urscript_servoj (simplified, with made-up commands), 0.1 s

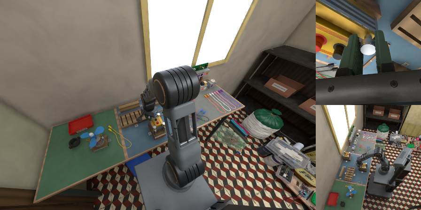R joints -1 19 124 0 37 -134, 426 9 152, 0 1 -100, 71 70 0, 20. Torso joints 517. Base. Camera 11 134 763, 61 -27 -75, -41 -91 0
servoj([-0.0220, 0.3246, 2.1671, 0.0084, 0.6537, -2.3374])
rq_move(200)
set_torso([0.517])
set_base([0.000, 0.000, 0.0000])

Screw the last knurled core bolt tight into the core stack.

servoj([-0.0245, 0.3258, 2.1654, 0.0003, 0.6566, -1.7963])
rq_move(206)
set_base([0.000, 0.000, 0.0001])
